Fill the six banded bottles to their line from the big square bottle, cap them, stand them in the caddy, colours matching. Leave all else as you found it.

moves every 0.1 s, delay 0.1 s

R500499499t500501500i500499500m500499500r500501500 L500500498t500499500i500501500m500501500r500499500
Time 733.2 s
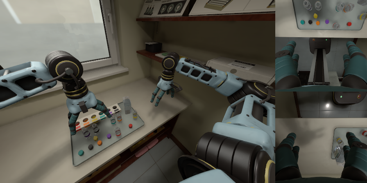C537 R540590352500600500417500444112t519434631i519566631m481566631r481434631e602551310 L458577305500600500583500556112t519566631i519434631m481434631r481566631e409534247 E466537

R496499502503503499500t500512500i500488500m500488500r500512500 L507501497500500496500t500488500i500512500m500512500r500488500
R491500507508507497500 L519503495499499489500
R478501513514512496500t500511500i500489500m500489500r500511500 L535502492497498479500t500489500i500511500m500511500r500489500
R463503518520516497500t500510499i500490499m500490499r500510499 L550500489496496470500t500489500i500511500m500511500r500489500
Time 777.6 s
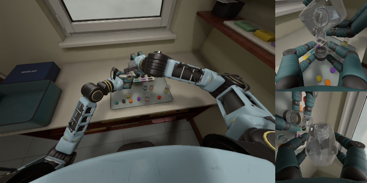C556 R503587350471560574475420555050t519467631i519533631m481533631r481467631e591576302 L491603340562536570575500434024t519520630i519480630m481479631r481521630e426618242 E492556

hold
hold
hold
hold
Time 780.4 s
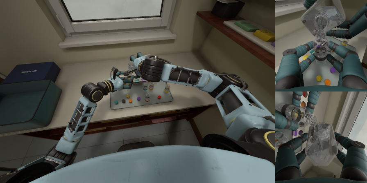C556 R503588351477556579468419548050t519467631i519533631m481533631r481467631e590576303 L491603340562536570575500434024t519520630i519480630m481479631r481521630e426618242 E492556

hold
hold
Lt500484494r500475489
hold
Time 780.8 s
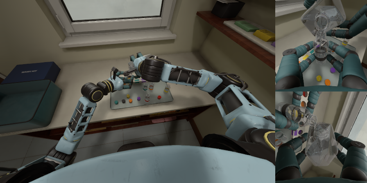C556 R503588350477556579467419548050t519467631i519533631m481533631r481467631e590576303 L491603340562536570575500434024t519520630i519480630m481479631r481521630e426618242 E492556

hold
R500498499501500499500
hold
hold
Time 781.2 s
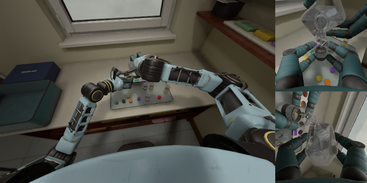C556 R503588350477556579467419548050t519467631i519533631m481533631r481467631e590576303 L491603340562536570575500434024t519520630i519480630m481479631r481521630e426618242 E492556

hold
R500499498
R500499498501500500500
hold
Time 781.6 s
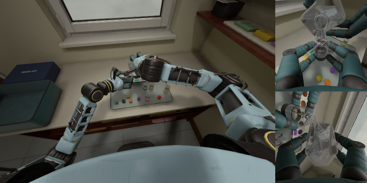C556 R503588351477556580467419548050t519467631i519533631m481533631r481467631e590576303 L491603340562536570575500434024t519520630i519480630m481479631r481521630e426618242 E492556

hold
hold
R500498498501500499500
hold
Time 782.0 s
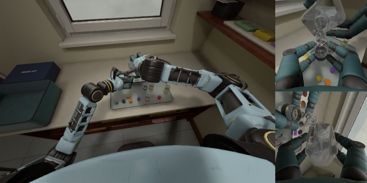C556 R503588350477556580467418548050t519467631i519533631m481533631r481467631e590576303 L491603340562536570575500434024t519520630i519480630m481479631r481521630e426618242 E492556

hold
hold
hold
hold
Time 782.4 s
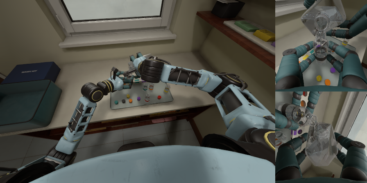C556 R503588350477556580467418547050t519467631i519533631m481533631r481467631e589576303 L491603340562536570575500434024t519520630i519480630m481479631r481521630e426618242 E492556

hold
hold
hold
hold
